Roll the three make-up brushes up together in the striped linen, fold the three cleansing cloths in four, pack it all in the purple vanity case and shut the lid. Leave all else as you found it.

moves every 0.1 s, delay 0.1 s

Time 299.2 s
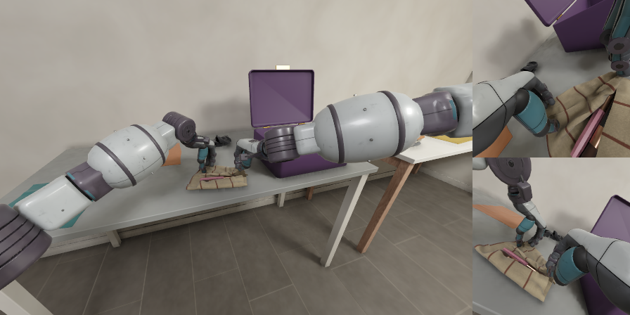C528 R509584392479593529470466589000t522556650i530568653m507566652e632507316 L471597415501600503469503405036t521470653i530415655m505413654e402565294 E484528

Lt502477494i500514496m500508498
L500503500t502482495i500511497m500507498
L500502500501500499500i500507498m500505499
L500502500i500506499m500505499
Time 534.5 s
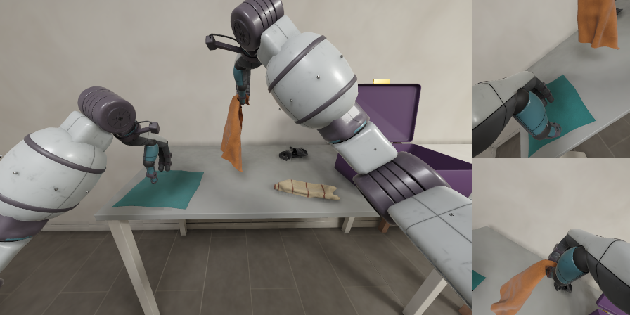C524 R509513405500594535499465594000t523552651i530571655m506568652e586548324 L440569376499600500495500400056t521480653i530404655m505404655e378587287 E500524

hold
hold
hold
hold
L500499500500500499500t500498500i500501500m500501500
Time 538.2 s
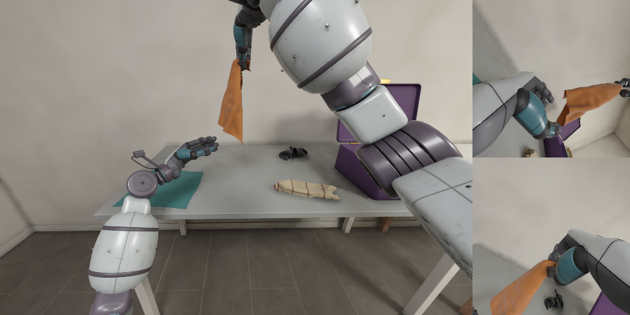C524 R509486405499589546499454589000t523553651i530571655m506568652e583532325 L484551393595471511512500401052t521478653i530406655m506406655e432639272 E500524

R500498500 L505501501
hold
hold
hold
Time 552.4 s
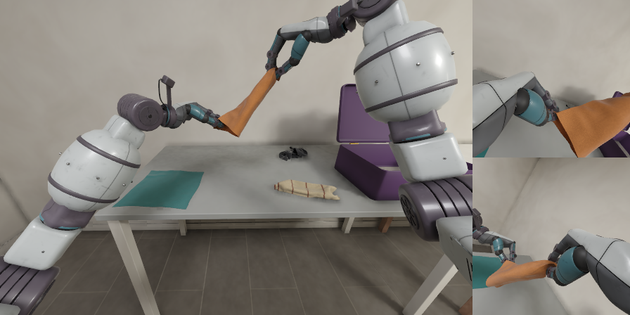C524 R534494398463586535437450560000t522553651i530571654m506567652e607555316 L488532402585546526522513403000t520451654i533440654m505439655e394591298 E500524

R508514500500511501500 L493483502502496516500e493465511
R505514500501510501500 L495482501502496516500
R503514500501510500500 L497483501502497515500
R501514501500510500500 L499483501503497515500
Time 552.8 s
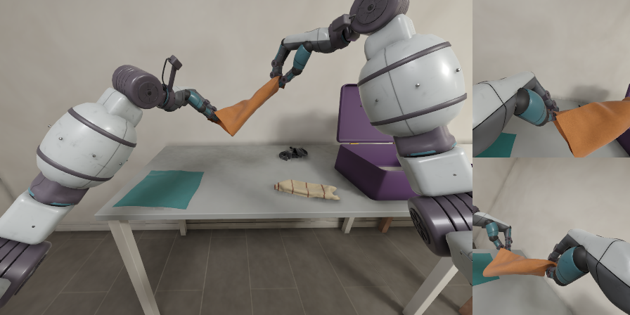C524 R538500398468586541448448568000t522553651i530571654m506567652e612561313 L484526403571563531524521405000t520451654i533440654m505439655e391577302 E500524

R500514501500511500500 L500483502503497516500
R500515501501511500500 L500483501503498516500
R501516501501510500500 L501482501504498516500
R500516501501510500500 L502482501504498515500
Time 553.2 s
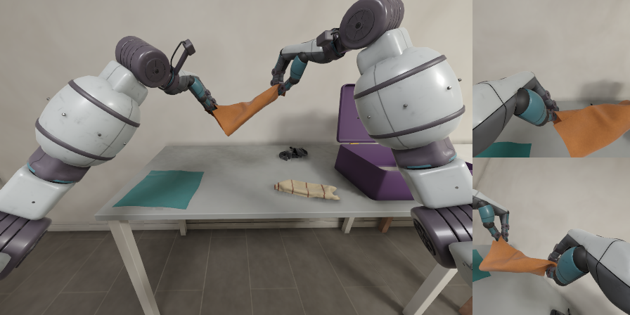C524 R539506399475585546460448575000t522553651i530571654m506567652e614565312 L483519404554576536521530407000t520451654i533440654m505438655e392565307 E500524

R500516501501511500500 L502482501504498515500
R500517501500511500500 L501482501504498516500
R499516501500510500500 L501482501504498516500
R499515501501509500500 L502483501503498514500e505472505
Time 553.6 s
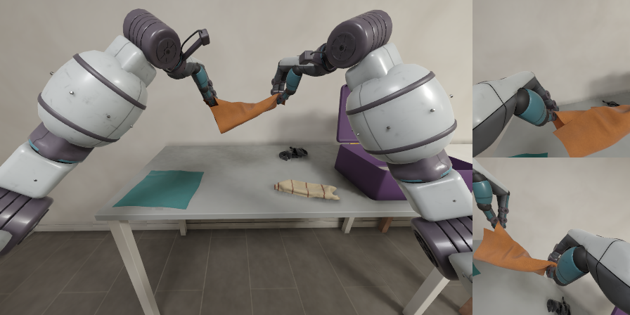C524 R539513400482585550472447580000t522553651i530571654m506567652e615570310 L483512404534584542516539409000t520451654i533440654m505438655e395553310 E500524

R499514501501508500500e501506498 L503486500503498512500
R500511501500507499500 L502488500502498509500
R500507500500505499500 L501491500502499507500
R499504500
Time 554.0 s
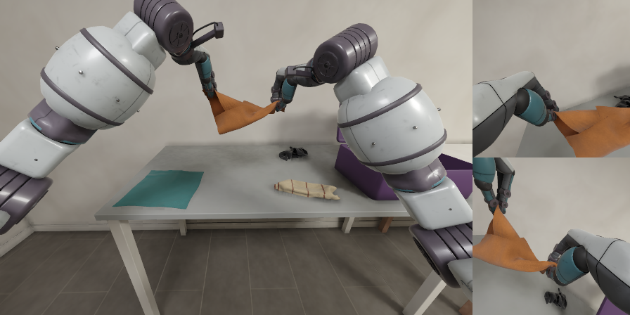C524 R539518400488584553482446582000t522553651i530571654m506567652e615573309 L483506405518587546511545411000t520451654i533440654m505438655e397543312 E500524

R499502500
hold
hold
hold
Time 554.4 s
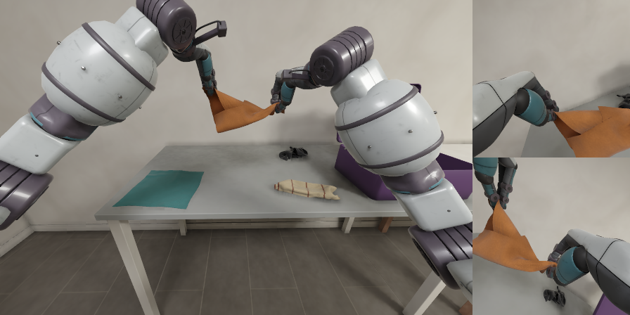C524 R539519400490584553483446582000t522553651i530571654m506567652e615573309 L483504405515587547510546412000t520451654i533440654m505438655e398542312 E500524

hold
hold
hold
hold
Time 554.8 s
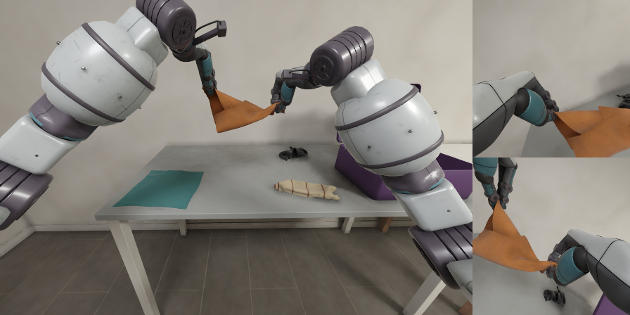C524 R539519400490584553483446582000t522553651i530571654m506567652e615573309 L483504405515587547510546412000t520451654i533440654m505438655e398542312 E500524

hold
R500500500500500501500
Rt502512495i499489495m500501499
Rt500492500i499505499m500513501
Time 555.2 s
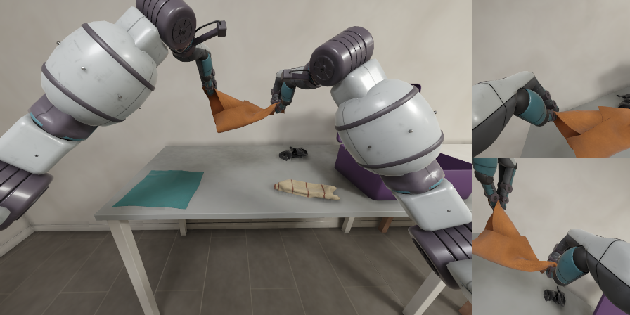C524 R539519400489584553483446582000t522553651i530571654m506567652e615573309 L483504405515587547510546412000t520451654i533440654m505438655e398542312 E500524

Rt500473502i499517500m500518502
Rt500469503i500519501m500523503
Rt500476502i500518501m500516501
Rt500490500
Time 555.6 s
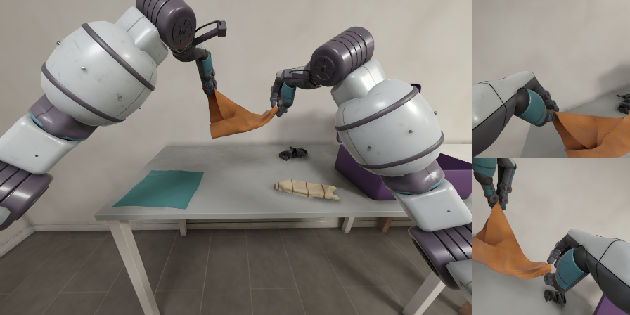C524 R539519400489584553483446582034t522531653i530585654m506586654e614574309 L483504405515587547510546412000t520451654i533440654m505438655e398542312 E500524

Ri500504500
hold
hold
hold
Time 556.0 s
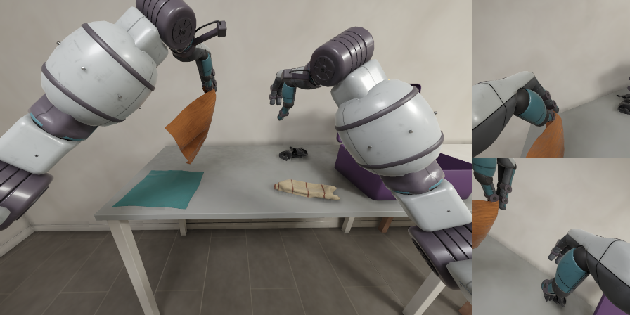C524 R539519400489584553483446582052t522522653i530594655m506594654e614574309 L483504405515587547510546412000t520451654i533440654m505438655e398542312 E500524

hold
hold
hold
hold
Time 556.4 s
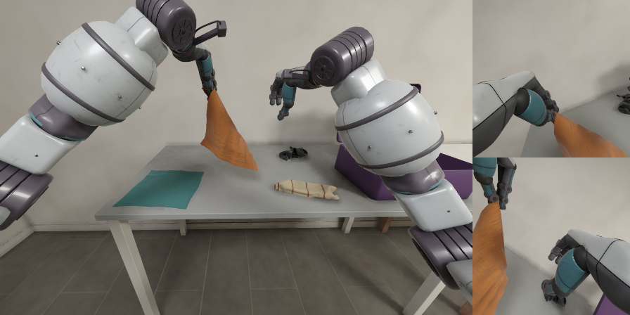C524 R539519400489584553483446582052t522522653i530594655m506594654e614574309 L483504405515587547510546412000t520451654i533440654m505438655e398542312 E500524

hold
hold
R508496499
R519491498
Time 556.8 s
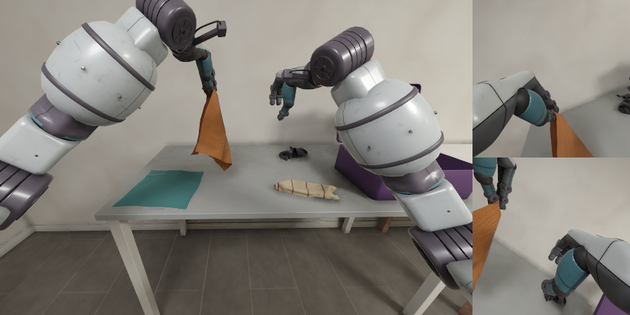C524 R539519400489584553483446582052t522522653i530594655m506594654e614574309 L483504405515587547510546412000t520451654i533440654m505438655e398542312 E500524

R520492498498501504500 L501499500
R513498500495501510500
R506506502493501514500
R504511502493501515500 L499501501
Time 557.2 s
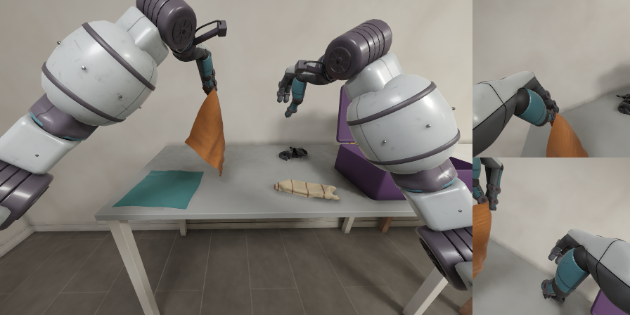C524 R545517400484585550488448584052t522522653i530594655m506594654e617573308 L483504405515587547510546412000t520451654i533440654m505438655e398542312 E500524

R503516501492501516500
R503519501492501517500
R503521501492501517500
R504524502492501516500
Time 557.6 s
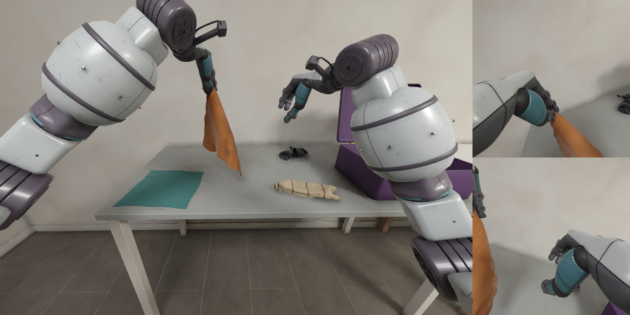C524 R546523400465584541500457590052t522522653i530594655m506594654e615581306 L483504405515587547510546412000t520451654i533440654m505438655e398542312 E500524

R503525502492501516500
R502526502492501517500
R502525501492501517500e496526488
R503525501492501516500
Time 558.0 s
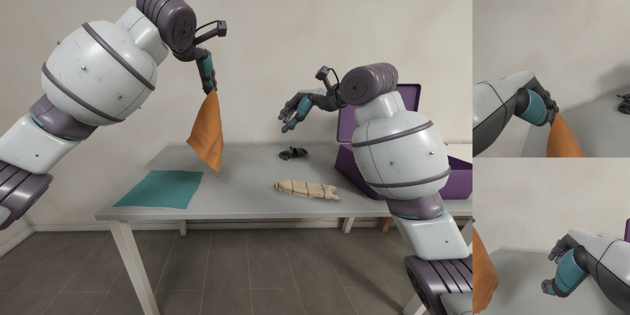C524 R546533400445577531511469595052t522522653i530594655m506594654e612593302 L483504405515587547510546412000t520451654i533440654m505438655e398542312 E500524

R503523501493500516500
R501522502494497517500
R497521502495495517500
R493521503496494516500
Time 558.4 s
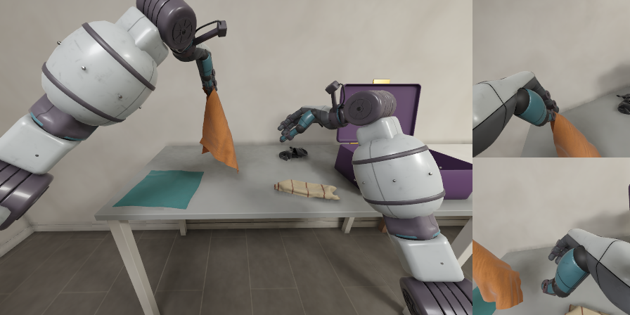C524 R546542400427565523515483597052t522522653i530594655m506594654e610604297 L483504405515587547510546412000t520451654i533440654m505438655e398542312 E500524

R490521503497494516500
R487522503497494517500
R484522503497493517500
R482521504497493517500
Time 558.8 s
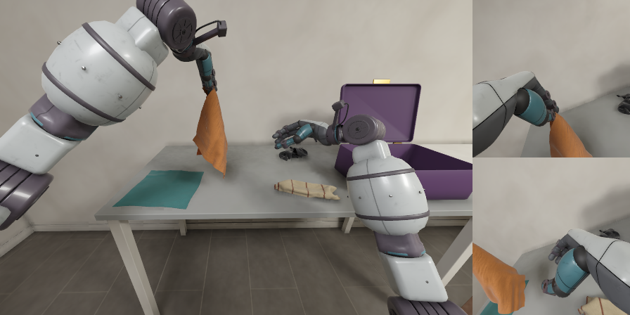C524 R542550400412546512510492599052t522522653i530594655m506594654e602614293 L483504405515587547510546412000t520451654i533440654m505438655e398542312 E500524

R482519504497494516500
R482518503497495514500
R486514502498496511500
R489511502498497509500
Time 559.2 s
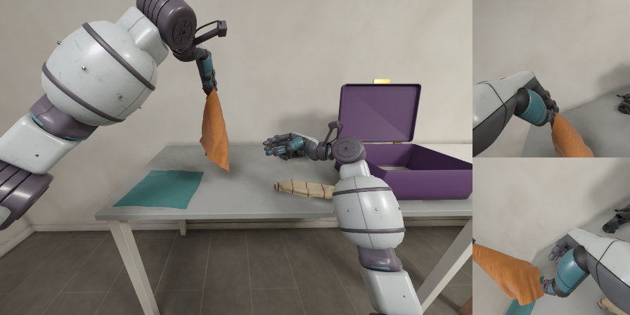C524 R534557401403525502502498600052t522522653i530594655m506594654e592623289 L483504405515587547510546412000t520451654i533440654m505438655e398542312 E500524

R493506501499498505500
R497503500499499502500
hold
hold
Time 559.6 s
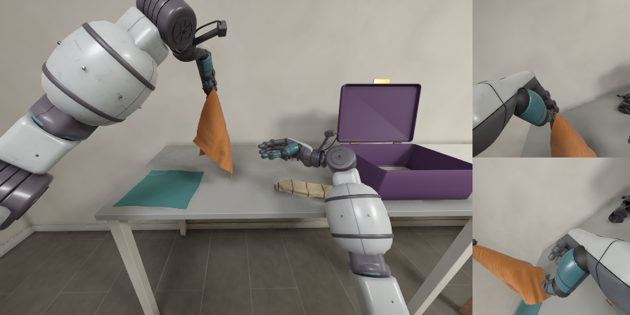C524 R530560401401517498498500600052t522522653i530594655m506594654e588626288 L483504405515587547510546412000t520451654i533440654m505438655e398542312 E500524

hold
hold
hold
hold
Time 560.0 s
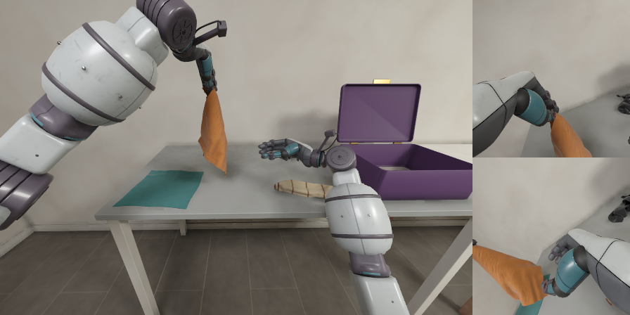C524 R530560402401517498498500600052t522522653i530594655m506594654e588626288 L483504405515587547510546412000t520451654i533440654m505438655e398542312 E500524

hold
hold
hold
hold
